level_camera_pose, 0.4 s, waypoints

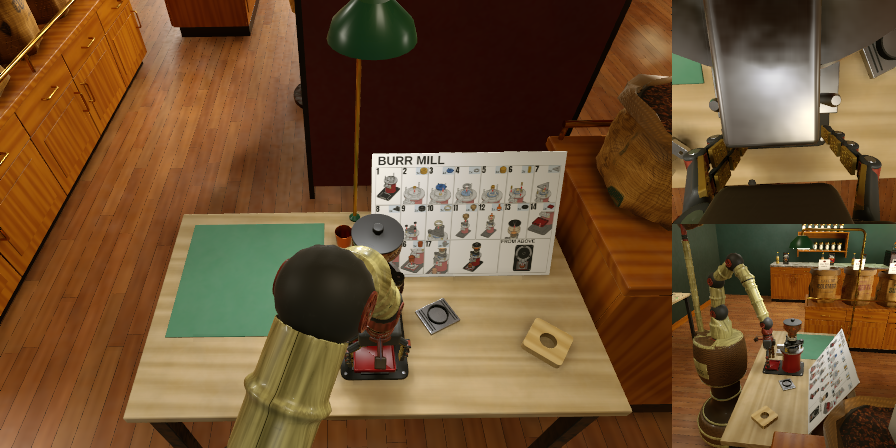R 86 1039 490, 2 100 6, 100 -2 1, 113. Base. Camera 1084, -1 75 67, 100 1 0
R521760373502600506600498501113 B500500500

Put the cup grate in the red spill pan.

R537755372500600508599499510077
